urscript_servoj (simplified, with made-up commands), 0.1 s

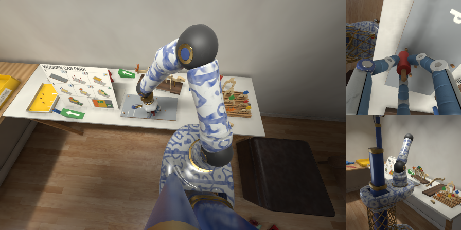R joints -27 36 29 118 -31 33 88, 311 312 88, -1 0 -100, 98 -18 -1, 17, tips 0 -16 145, 14 9 146, -14 9 146. Torso joints 523. Base. Camera -1 156 783, 40 3 -92, 7 -100 0
servoj([-0.4656, 0.6366, 0.5061, 2.0654, -0.5393, 0.5755, 1.5335])
rq_move(225)
set_thumb([0.000, -0.016, 0.145])
set_index([0.014, 0.009, 0.146])
set_middle([-0.014, 0.009, 0.146])
set_torso([0.523])
set_base([0.000, 0.000, 0.0000])

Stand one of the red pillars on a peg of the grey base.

servoj([-0.4688, 0.6388, 0.5022, 2.0666, -0.5429, 0.5679, 1.5368])
rq_move(220)
set_thumb([0.000, 0.011, 0.128])
set_index([-0.019, -0.011, 0.118])
set_middle([0.019, -0.011, 0.118])
set_base([0.000, 0.000, 0.0001])
